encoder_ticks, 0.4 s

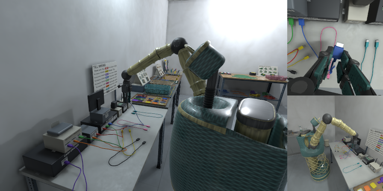R joints 148 12 14 96 -22 -56 12, 774 -211 1010, 1 -1 -100, 11 -99 1, 20. Torso joints 520. Base. Camera -106 699 1474, 58 -76 -31, -79 -61 2
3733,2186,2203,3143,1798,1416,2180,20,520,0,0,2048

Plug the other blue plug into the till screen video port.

3720,2133,2276,3170,1801,1444,2167,0,521,0,0,2048
